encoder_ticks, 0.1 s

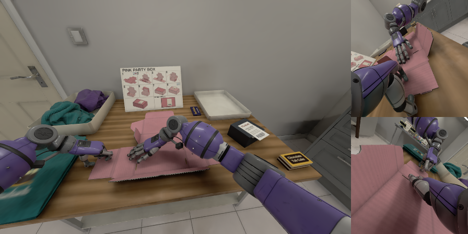R joints 82 15 -55 74 77 -69 -50, 537 49 -20, 2 6 -100, 0 100 6, 31, tips 55 104 74, 27 143 97, 5 156 99, -18 144 98. L joints 77 55 -48 78 104 -70 -69, 529 272 -2, 2 -6 -100, -24 97 -7, 24, tips 16 -19 107, 17 -72 108, 6 -43 75, -10 -40 66. Torso joints 367. Base. Camera 189 -12 463, 80 -11 -58, -13 -99 0
2977,2220,1426,2891,2919,1263,1476,31,55,104,74,27,143,97,5,156,99,-18,144,98,2920,2674,1498,2939,3228,1251,1263,24,16,-19,107,17,-72,108,6,-43,75,-10,-40,66,367,0,0,2048

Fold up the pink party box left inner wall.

2992,2203,1395,2864,2884,1242,1505,16,56,104,74,27,141,100,4,136,117,-18,140,103,2903,2670,1517,2924,3266,1254,1234,9,18,-23,106,16,-73,108,6,-44,75,-10,-41,66,367,0,0,2048
